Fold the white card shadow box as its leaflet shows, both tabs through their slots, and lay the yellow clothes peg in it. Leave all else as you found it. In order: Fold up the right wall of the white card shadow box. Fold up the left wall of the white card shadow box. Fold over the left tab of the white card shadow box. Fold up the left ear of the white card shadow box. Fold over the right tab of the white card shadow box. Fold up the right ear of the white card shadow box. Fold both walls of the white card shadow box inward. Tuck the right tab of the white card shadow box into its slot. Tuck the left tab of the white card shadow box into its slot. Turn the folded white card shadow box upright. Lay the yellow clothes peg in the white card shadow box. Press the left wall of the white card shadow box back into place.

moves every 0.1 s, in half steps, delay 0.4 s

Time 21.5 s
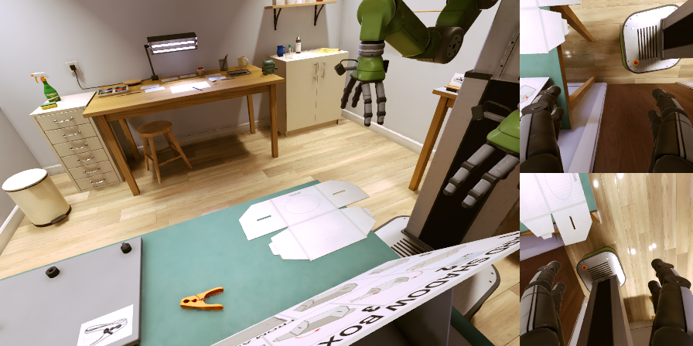C534 R568566418499600499485501599126t518426647i518574647m482574647r482426647e632531452 L604577340493600503595505532126t518574647i518426647m482426647r482574647e677537364

hold
L502500500 B500499501
B500496504
B500491507
B500486511
B500482515
B500477519
R500500504 B500473522
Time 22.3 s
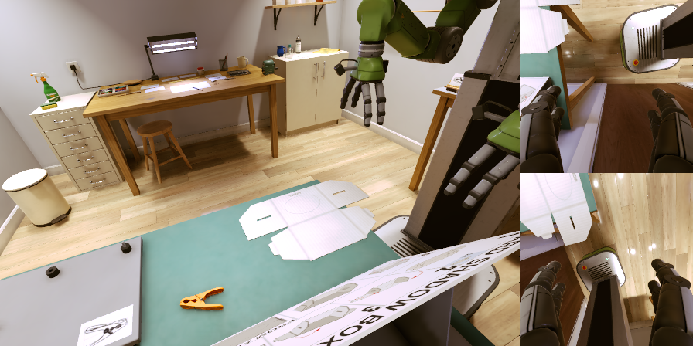C534 R568566418499600499484501599126t518426647i518574647m482574647r482426647e632531453 L604577340493600504594505533126t518574647i518426647m482426647r482574647e677537364

B500469526
B500465529
B500461533
B500457536
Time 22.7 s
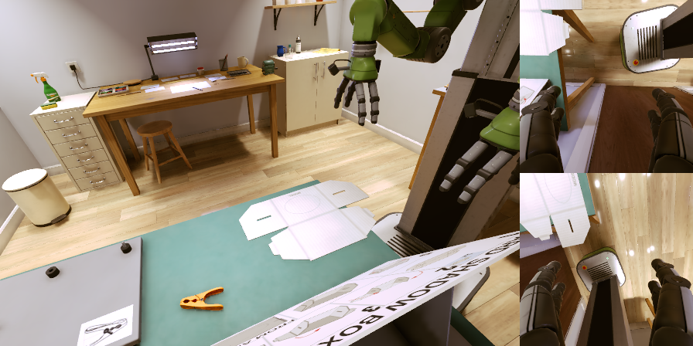C534 R563566420499600499480501598126t518426647i518574647m482574647r482426647e626531457 L604577344493600503593505537126t518574647i518426647m482426647r482574647e676537371

B501453539
B501450541
B501447544
B501444547
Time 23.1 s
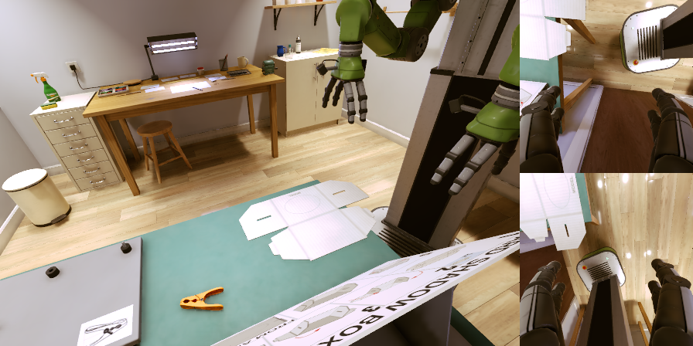C534 R556566424499600499471501596126t518426647i518574647m482574647r482426647e616531466 L602577352493600503589505545126t518574647i518426647m482426647r482574647e672537385

B501441549
B501438551
B502436553
B502433555
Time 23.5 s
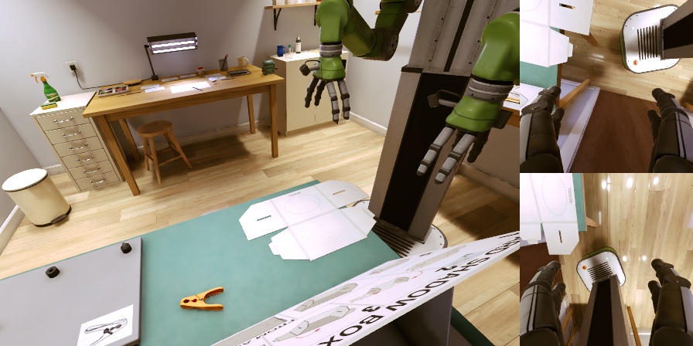C534 R544566429499600498460501591126t518426647i518574647m482574647r482426647e599531478 L599577363493600502583505556126t518574647i518426647m482426647r482574647e664537403

B502432556
B502431558
B503430559
B502428560
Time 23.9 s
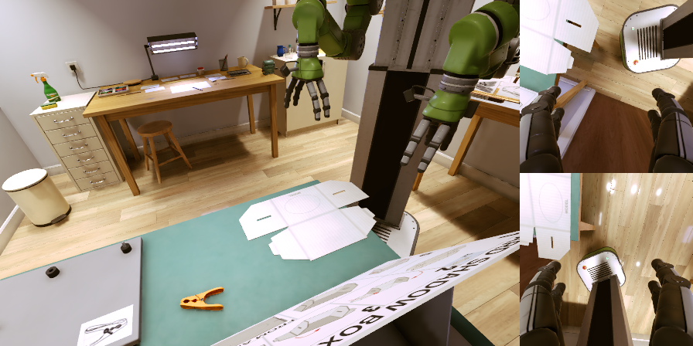C534 R529565432500600498446501584126t518426647i518574647m482574647r482426647e576531489 L593577376492600500573505568126t518574647i518426647m482426647r482574647e652537425

B502427560
B502427560
B503427560
B503427561
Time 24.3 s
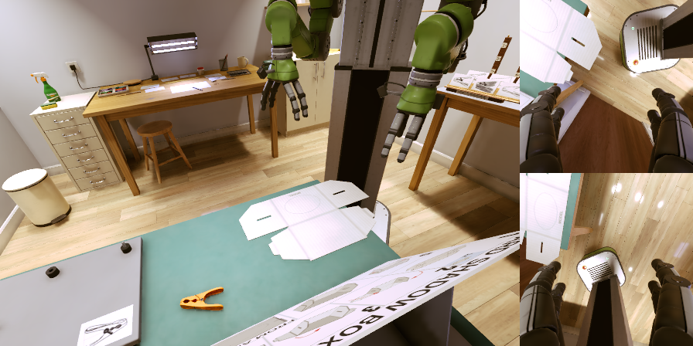C534 R511566433500600498433501574126t518426647i518574647m482574647r482426647e548531497 L584577388492600499561505579126t518574647i518426647m482426647r482574647e634537446

B503428560
B502429560
B502430559
B502431558
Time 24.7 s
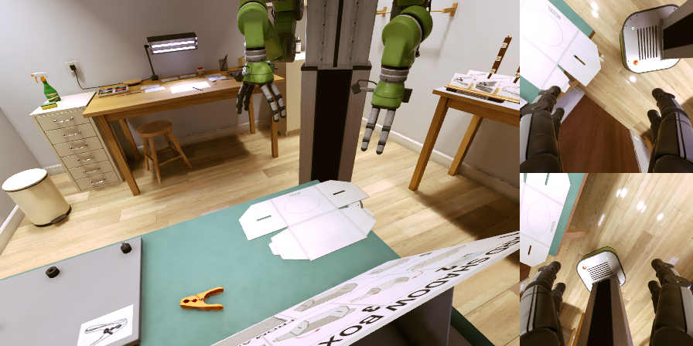C534 R492566431500600498421501561126t518426647i518574647m482574647r482426647e518531500 L573577400493600498546505589126t518574647i518426647m482426647r482574647e611537466

B502432556
B502434554
L500500498 B502436553
B502439551
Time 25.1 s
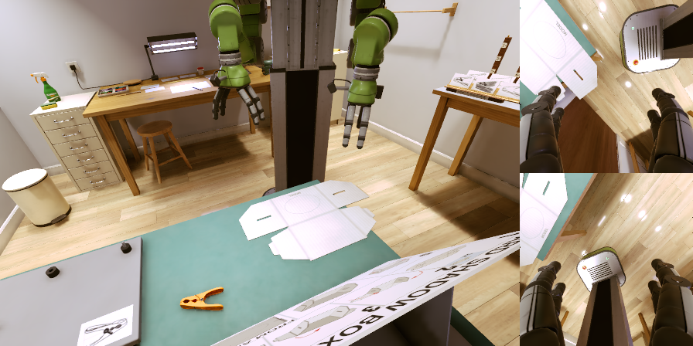C534 R476566425501600498411501546126t518426647i518574647m482574647r482426647e489531498 L560577409493600496529505595126t518574647i518426647m482426647r482574647e586537481

B501442549
B501444546
B501447544
B501451541
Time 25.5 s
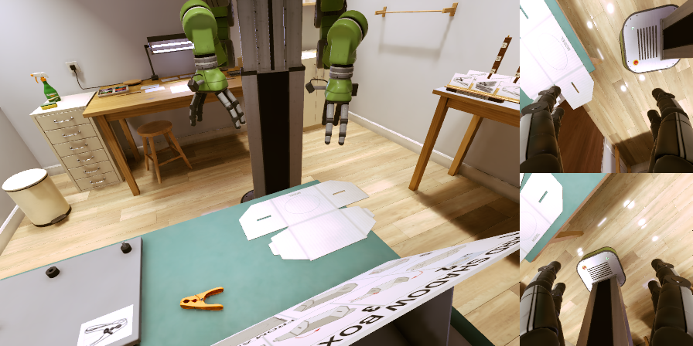C534 R461566418501600498405501531126t518426647i518574647m482574647r482426647e462531491 L547577415494600495514505599126t518574647i518426647m482426647r482574647e561537490

B500454538
B500458535
B500462532
B500466528
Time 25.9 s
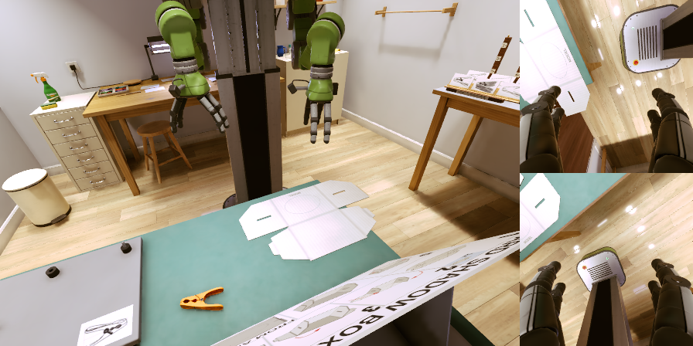C534 R450566410501600499402501518126t518426647i518574647m482574647r482426647e440531483 L535577418495600495500505600126t518574647i518426647m482426647r482574647e539537495

B500470525
B500474522
B500478518
B500483514
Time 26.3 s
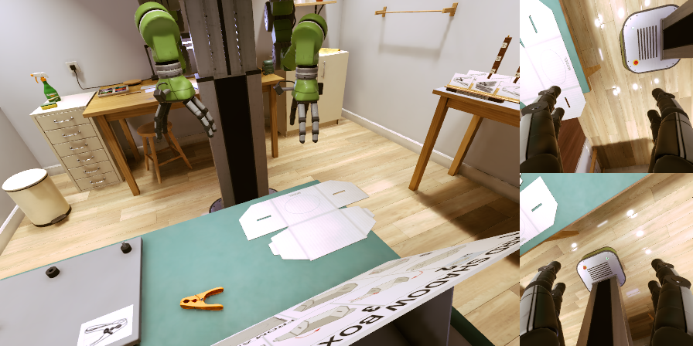C534 R442566403501600499400501508126t518426647i518574647m482574647r482426647e425531474 L526577420495600494490505599126t518574647i518426647m482426647r482574647e521537497

B500488510
B500492507
hold
hold
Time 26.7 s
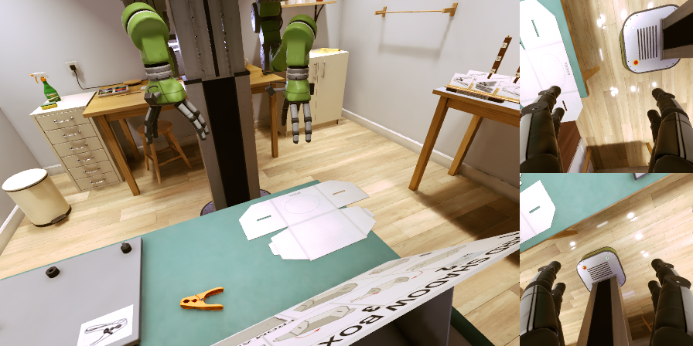C534 R438566398501600499400501502126t518426647i518574647m482574647r482426647e415531468 L521577420496600494484505599126t518574647i518426647m482426647r482574647e510537497

hold
hold
Le498490504
hold
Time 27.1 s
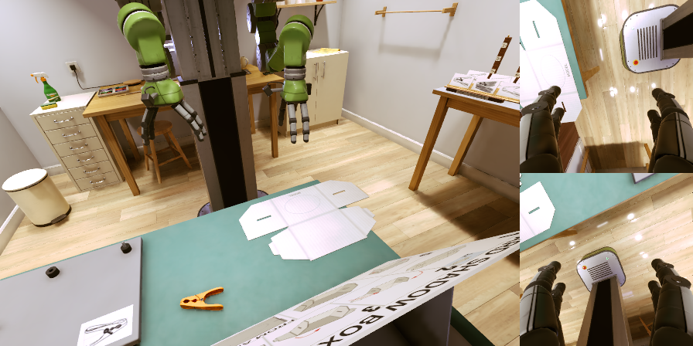C534 R437566397501600499400501501126t518426647i518574647m482574647r482426647e413531466 L519577421496600494483505598126t518574647i518426647m482426647r482574647e507537497

R497502494496498504500t500505500i500495500m500495500r500505500 L503500494497504494500t500494500i500506500m500506500r500494500
R496504484489496513500t500511500i500489500m500489500r500511500 L512502483496514484500t500489500i500511500m500511500r500489500
R496506468479496525500t500511500i500489500m500489500r500511500 L522502465493526471500t500489500i500512500m500512500r500488500
R496508450468494534500t500509499i500489499m500489499r500511499e500540478 L535506450489536459500t500491500i500511500m500511500r500489500e503504492
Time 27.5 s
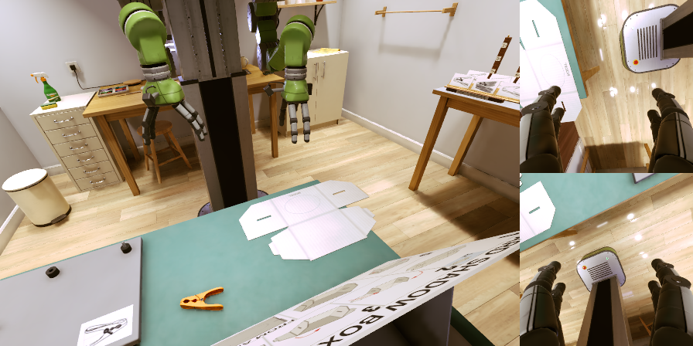C534 R437566397501600499400501501126t518426647i518574647m482574647r482426647e413531466 L520577421496600494483505598126t518574647i518426647m482426647r482574647e507536497

R497508440460494537500t500507500i500489500m500489500r500511500 L539506439486544451500t500493500i500511500m500511500r500489500
R499506438455494533500t500505500i500489500m500489500r500511500 L541502437486546447500t500495500i500511500m500511500r500489500
R503504437453494527500t500506500i500488500m500488500r500512500 L541498435486546445500t500495500i500511500m500511500r500489500
R505504437450494522500t500507500i500489500m500489500r500511500 L539498437486546445500t500494500i500511500m500511500r500489500
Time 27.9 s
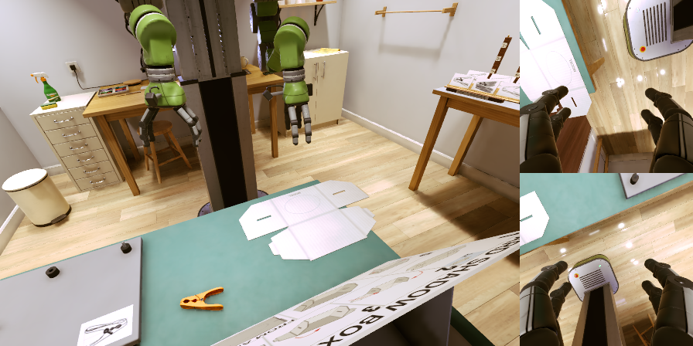C534 R436567392489599488401489499109t518437647i518562647m482562647r482438647e412533464 L523578415509599490497510599109t518563647i518438647m482438647r482562647e507536495

R505500439449494516500t500508500i500489500m500489500r500511500 L537494437484546445500t500492500i500511500m500511500r500489500
R508498443449492508500t500508500i500488500m500488500r500512500 L533492440484544447500t500491500i500512500m500512500r500488500
R512498444450490502500t500508500i500488500m500488500r500512500 L530490444486544449500t500491500i500512500m500512500r500488500
R512498448449490498500t500509500i500488500m500488500r500512500 L528488446486542449500t500491500i500512500m500512500r500488500
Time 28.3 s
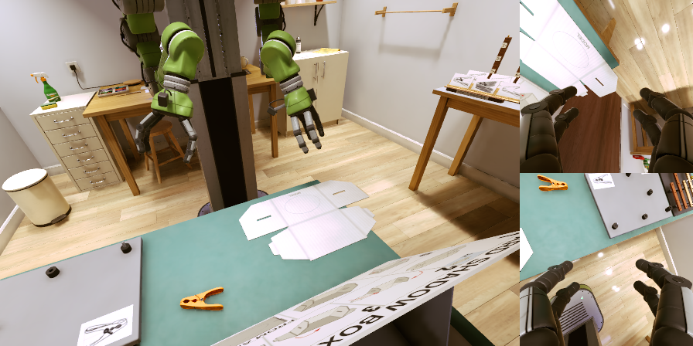C534 R436568377469585458406466502087t518445647i518549647m482549647r482451647e412543461 L533578401539588474534512593088t518555647i518451647m482451647r482549647e508539493

R515496452453488493500t500509500i500488500m500488500r500512500 L524486449486542451500t500492500i500512500m500512500r500488500
R517494454454486487500t500511500i500488500m500488500r500512500 L521484451487542453500t500490500i500513500m500513500r500487500
R517494458458484483500t500512500i500488500m500488500r500512500 L517484456489540453500t500488500i500512500m500512500r500488500
R520494462462482480500t500512500i500494500m500494500r500506500 L514486460489538455500t500488500i500506500m500506500r500494500
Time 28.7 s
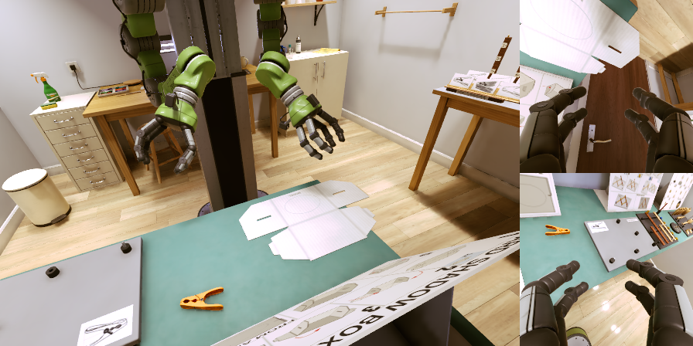C534 R438567364468563430407464510064t518455647i518535647m482535647r482465647e410551463 L541576388556567451564502577063t518544647i518465647m482465647r482535647e508544494

R522494465465480476500t500512500i500495500m500495500r500505500 L510486463491538457500t500487500i500504500m500504500r500496500
R522496467469478473500t500503499i500497499m500497499r500503499 L506486465491538457500t500496499i500503499m500503499r500497499
R523496469473476471500t500504498i500491497m500491497r500509497 L502486468491538459500t500496498i500510497m500510497r500490497
R525496471479476470500t500503500i500499500m500499500r500501500 L501488470494538460500t500497500i500501500m500501500r500499500
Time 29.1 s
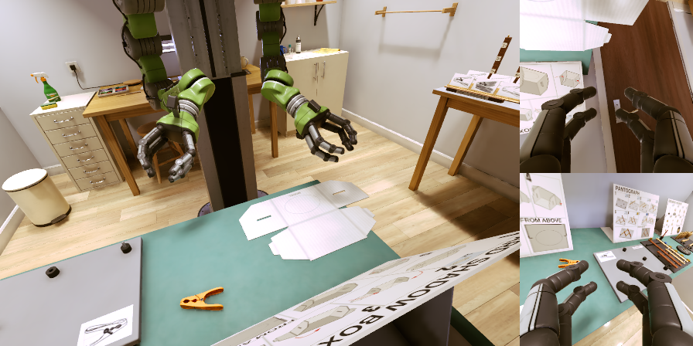C534 R442565354480541411403476510036t518469647i518521647m482521647r482479647e407555467 L545573377558542430581481556036t518531647i518479647m482479647r482521647e508548497

R525498475482474470500 L497490472496540462500
R528498477486474469500t500503501 L495492474498540462500t500497501
R522500481491476473500t500502499i500498499m500498499r500502499 L496494480496532468500t500497499i500504499m500504499r500496499
R513500488496484480500t500502500i500501500m500501500r500499500 L499494490498520478500t500498500i500499500m500499500r500501500
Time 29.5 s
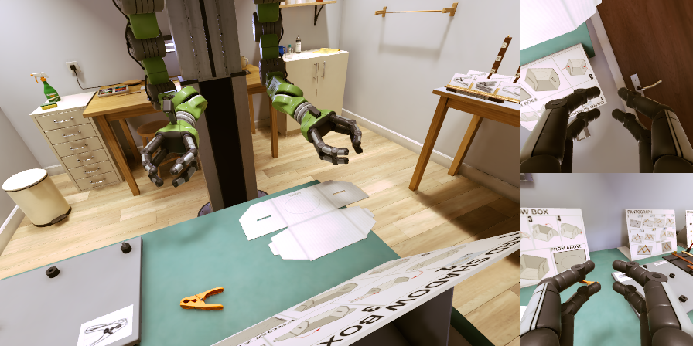C534 R448564346501523403400496498022t518477646i518515645m482515645r482485645e406557471 L546569368546523414584459535021t518523646i518485645m482485645r482515645e507550499

R506500495499490488500 L498498496498514486500
R506500497501492492500 L498498498499512490500
R506500497501492492500 L496498496501510492500
R510504497499490492500 L496498496501510492500
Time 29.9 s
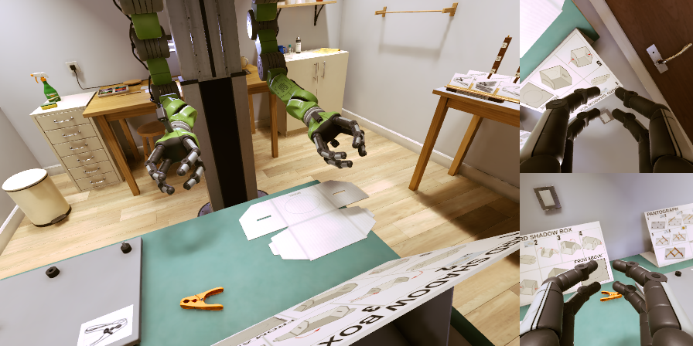C534 R454564341521513403403515481019t518481646i518516646m482516646r482484646e408558472 L545568363528512405578439515018t518519646i518484646m482484646r482515646e507545496

R508504497499490492500e504494498 L497498494499510490500e503490490
R506502495499492492500 L498500496501510490500
R505500491501494492500 L496498496501510490500
R506500495501490492500 L496500498501512492500
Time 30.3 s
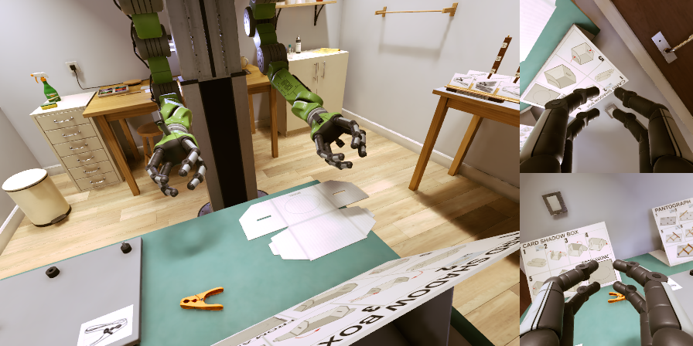C534 R456564340528512405405522475020t518482646i518518646m482518646r482482646e410557472 L544567362521510403574433509020t518518647i518482647m482482647r482518647e508537493

R506498501501488492500 L496502498501512492500
R506496501503486492500 L496500498501510492500
R508500501505486493500e511432477 L496500498501510492500e498530504
R506504499504492496500 L496502498501510492500
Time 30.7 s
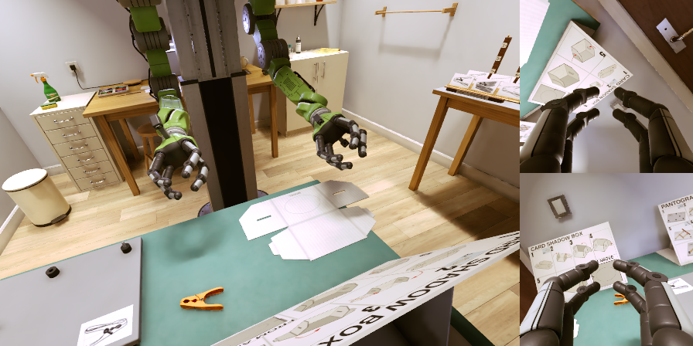C534 R458564338532510406408527472020t518482646i518518646m482518646r482482646e411552470 L543567361515509402569428504020t518518647i518482647m482482647r482518647e509533490

R504500500502496496500 L498498498501510490500
R502496500 L498496498499508492500
hold
L498498500
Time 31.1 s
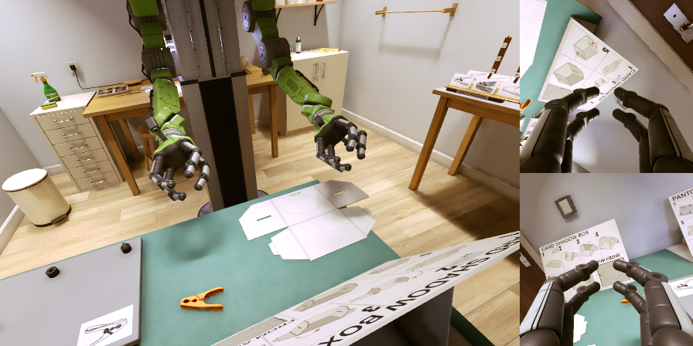C534 R459565338540510409412532465020t518482646i518518646m482518646r482482646e413531465 L542568360507510401565424498020t518518647i518482647m482482647r482518647e510532488

hold
hold
hold
hold
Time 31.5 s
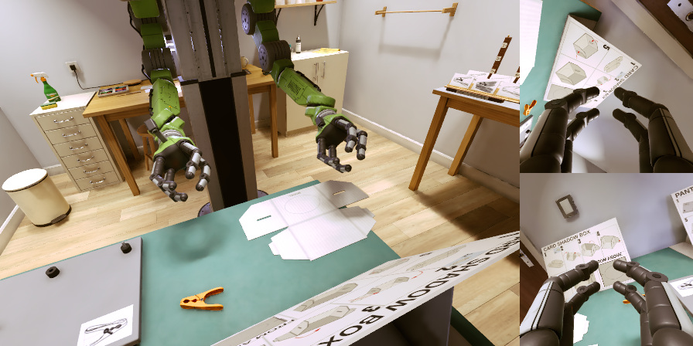C534 R460565338541510409413533464020t518482646i518518646m482518646r482482646e414531464 L542568359504509400561421495020t518518647i518482647m482482647r482518647e510534487

R500496502 L498498504
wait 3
R498502502 L500502502
R498514502e500512500 L500512502e500512500
R498528502e500528500 L500528502e500526500
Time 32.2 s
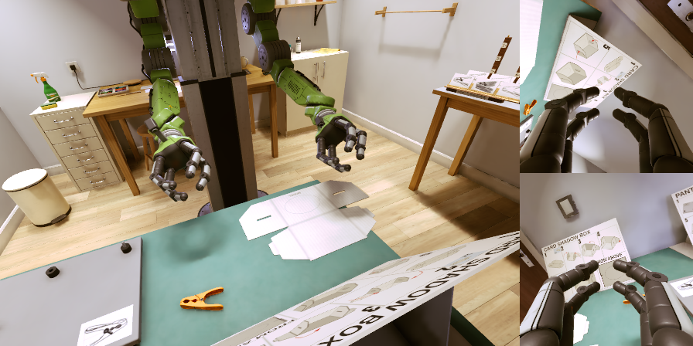C534 R460564338541510409413533464020t518482646i518518646m482518646r482482646e414530464 L542568359504509400561421495020t518518647i518482647m482482647r482518647e510534488

R500544502e500542500 L498544502e500540498
R500550502e500550498 L498550500e500548498
R500548502e500548500 L498548500e500548500
R500542502e500544500 L500542502e500544500
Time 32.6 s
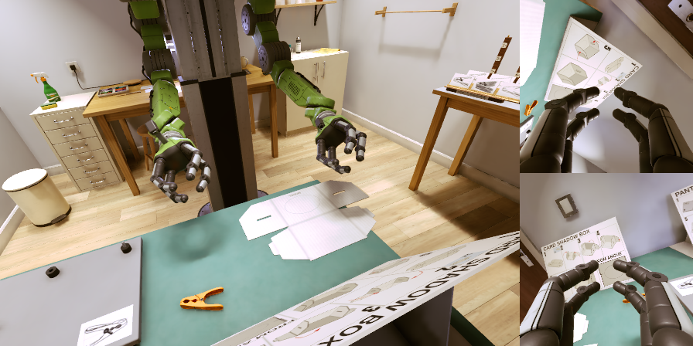C534 R459566338541510409413533464020t518482646i518518646m482518646r482482646e414531464 L542570359504509400561421495020t518518647i518482647m482482647r482518647e510535488

R500542502e500542500 L500540502e500542500
R498542502e500544500 L500540502e500542500
R498536502e500540500 L498536502e500540502
R500524502e498530502 L498524502e498532504
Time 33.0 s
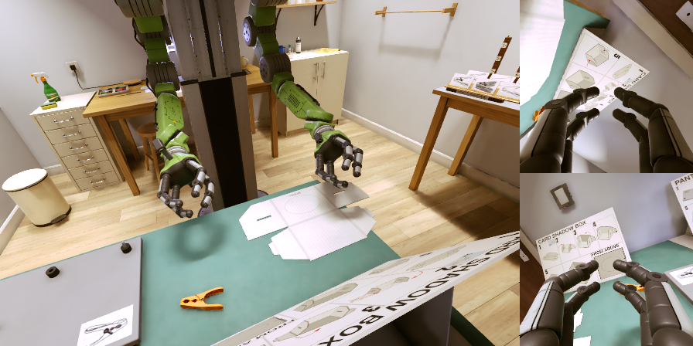C534 R460577338541510409413533464020t518482646i518518646m482518646r482482646e414541464 L541580359504509400561421495020t518518647i518482647m482482647r482518647e510545487

Re500514500 Le500516502
L500500502
R498498502e500500500 Le500500500
hold
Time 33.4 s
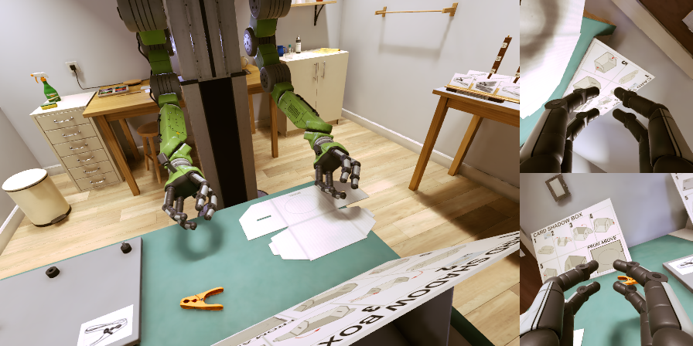C534 R460585338541510409413533464020t518482646i518518646m482518646r482482646e414550464 L541588359504509400561421495020t518518647i518482647m482482647r482518647e510553487

hold
hold
Re498514502
hold
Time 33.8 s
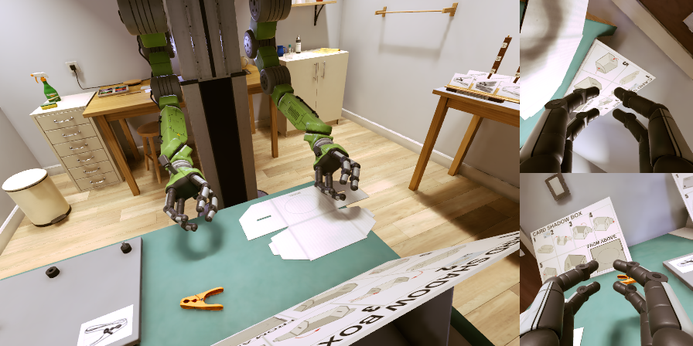C534 R460586338541510409413533464020t518482646i518518646m482518646r482482646e414552464 L542589359504509400561421495020t518518647i518482647m482482647r482518647e510555488

hold
hold
hold
hold
hold
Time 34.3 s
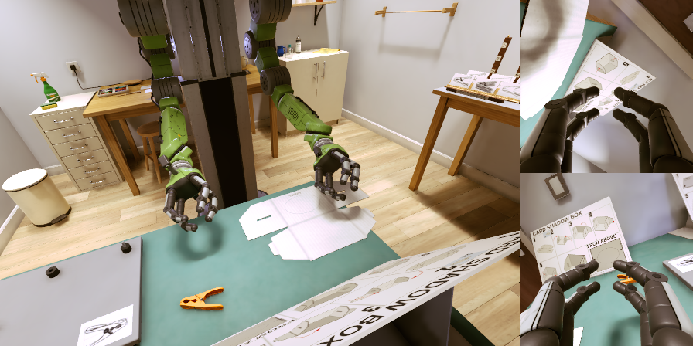C534 R460586338541510409413533464020t518482646i518518646m482518646r482482646e413554465 L542589360504509400561421495020t518518647i518482647m482482647r482518647e510556488

hold
R504496500499496494500 L498494500499508492500
R508492501496490486500 L496490498498518484500
R500498502500500500500 L500498502500500500500
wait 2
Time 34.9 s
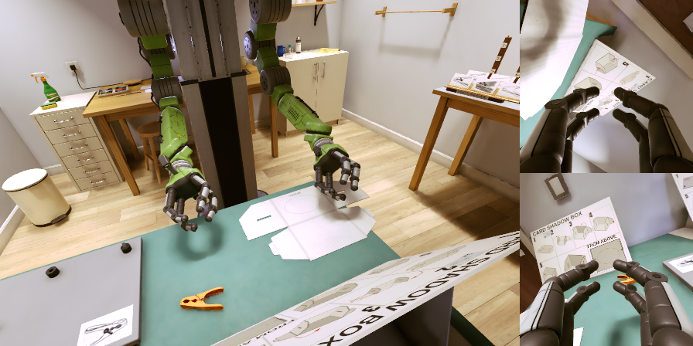C534 R460586338541510410413534464020t518482646i518518646m482518646r482482646e413553465 L541589359503509400561421495020t518518647i518482647m482482647r482518647e510556488

R498500502
hold
L500500500
R502498500
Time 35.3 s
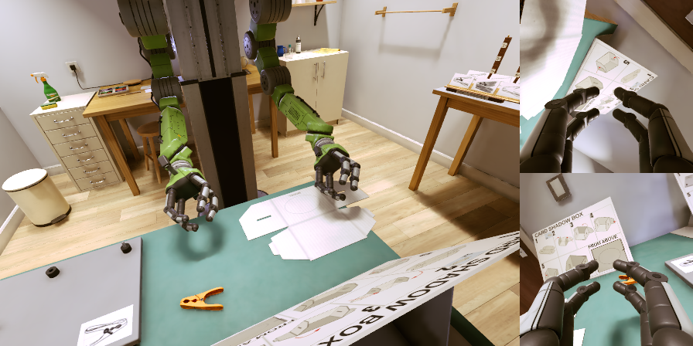C534 R460585338542509410414535463020t518482646i518518646m482518646r482482646e414553464 L541589359502509400560420494020t518518647i518482647m482482647r482518647e510556488

R506492499498496496500
R516482496495492493500
R527472491493488489500
R541462489490482487500e507506475
R553458490492474483500e509508469
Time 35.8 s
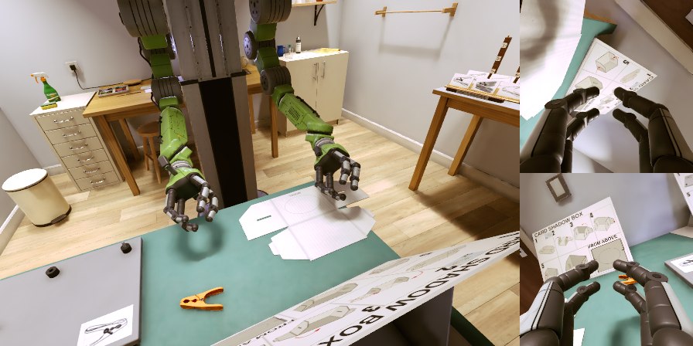C534 R460586338542509410414535463020t518482646i518518646m482518646r482482646e414553464 L541589359502509400560420494020t518518647i518482647m482482647r482518647e510556487

R562454493492466483500e512508460 Le500500500
R570454498496458482500e513504452 Le500496500
R575458508500452484500e514500446 Le500496500
R576468516509446487500
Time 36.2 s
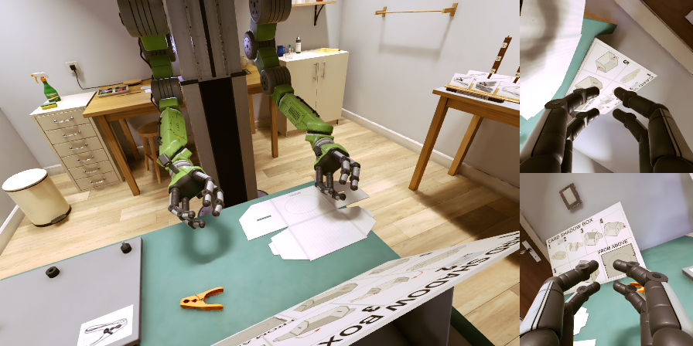C534 R466580336550502413420539454020t518482646i518518646m482518646r482482646e415554461 L541589359502509400560420494020t518518647i518482647m482482647r482518647e510556487

R571484522517444494500
R563500527526444501500
R552516532533444510500
R538526534540446518500
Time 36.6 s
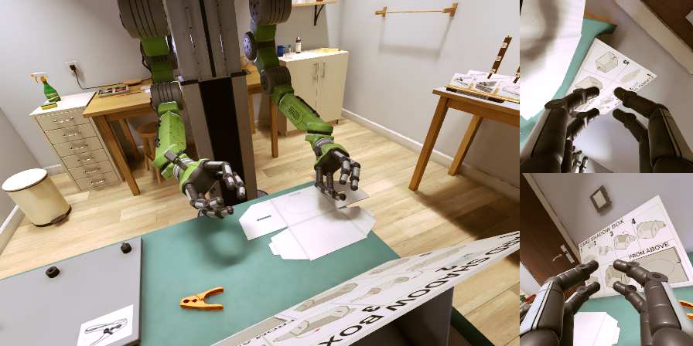C534 R481571336572491431441546434020t518482646i518518646m482518646r482482646e417555451 L541589359502509400560420494020t518518647i518482647m482482647r482518647e510556487

R520538532547452527500
R501544528550460537500
R485548524549468545500
R468546520548474549500
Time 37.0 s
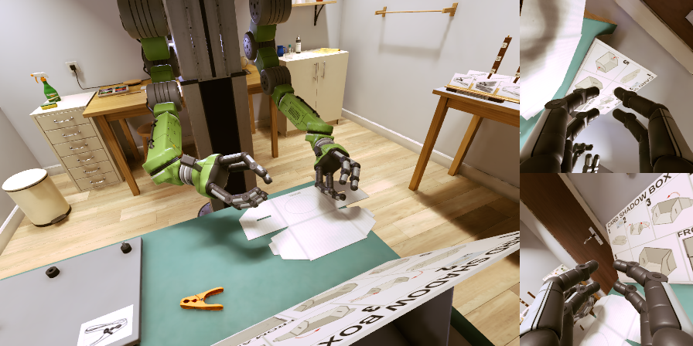C534 R496571342593500463470559425020t518482646i518518646m482518646r482482646e420551438 L541589359502509400560420494020t518518647i518482647m482482647r482518647e510556487

R455542515546482551500
R447538510540490552500
R442530505536496548500
R444522502529498545500
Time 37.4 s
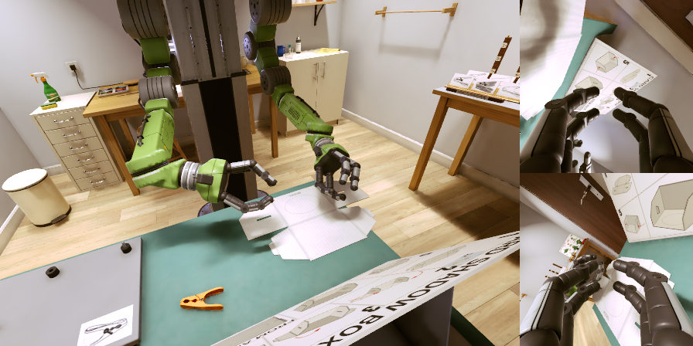C534 R497581349596529496474577441020t518482646i518518646m482518646r482482646e422544425 L541589359502509400560420494020t518518647i518482647m482482647r482518647e510556487

R448516500523500540500
R458510499516502532500
R468504500511502523500
R482500500506500513500
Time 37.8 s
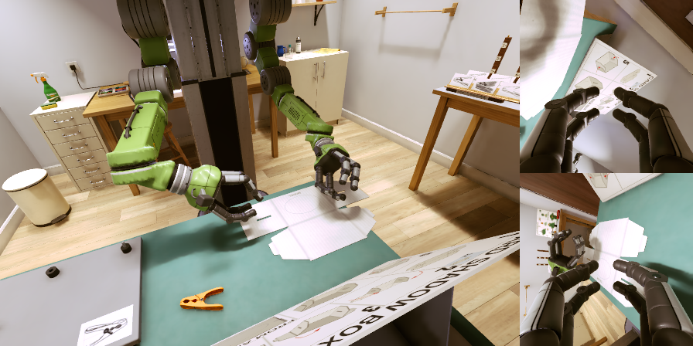C534 R486590352580558517451579462020t518482646i518518646m482518646r482482646e423536415 L541589359502509400560420494020t518518647i518482647m482482647r482518647e510556488

hold
hold
hold
L498496500
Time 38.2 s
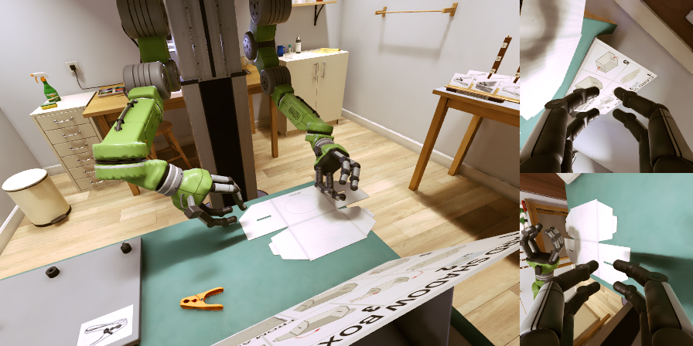C534 R477593351565572525434569472020t518482646i518518646m482518646r482482646e424533411 L541589359502509400560420494020t518518647i518482647m482482647r482518647e510556488

L492492497498506496500
L483486490497514488500
L474480481494524483500
L463472474493532477500
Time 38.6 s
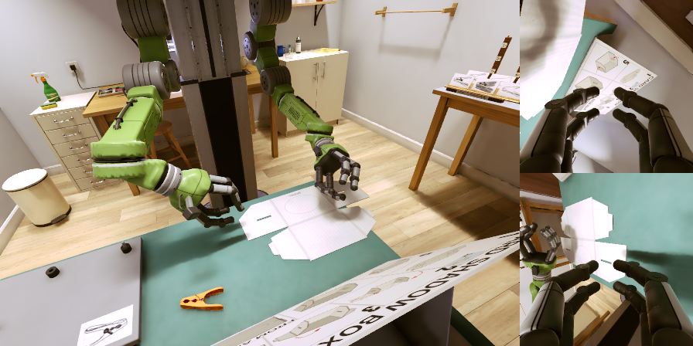C534 R476593351563573525432568473020t518482646i518518646m482518646r482482646e424533410 L541589359502509400560420494020t518518647i518482647m482482647r482518647e510556488

L453474475494540468500
L445478480496548462500
L444488488497554460500
L448498500503558455500
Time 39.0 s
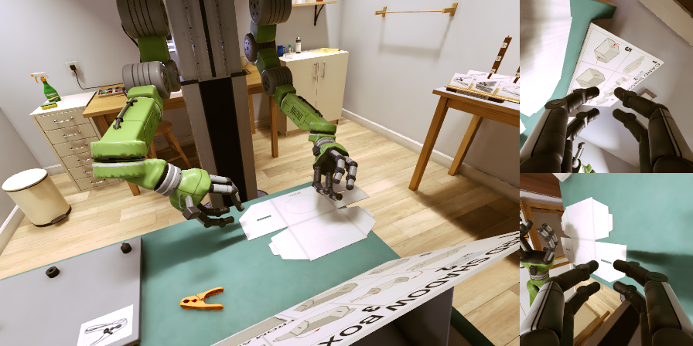C534 R476593351563573525432568473020t518482646i518518646m482518646r482482646e424533410 L537585356490506401551415490020t518518647i518482647m482482647r482518647e511556485

L459510513507562453500
L473520525510562451500
L492530535514560450500
L509534545519556452500
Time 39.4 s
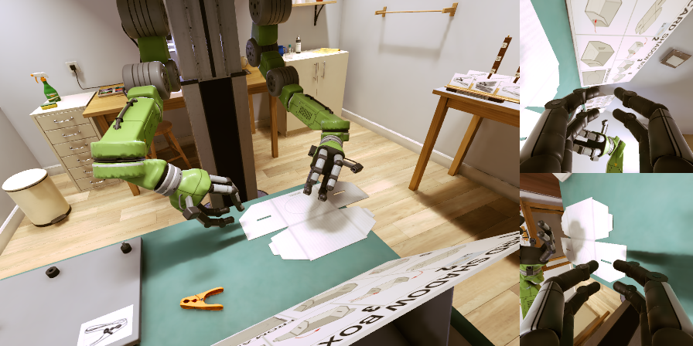C534 R476593351563573525432568473020t518482646i518518646m482518646r482482646e424533410 L525582352459511409520404479020t518518647i518482647m482482647r482518647e516554477

L528532551523552453500e535472452
L540526554523546457500e531474458
L546520551522538461500e528472463
L545514545520532467500e523474469
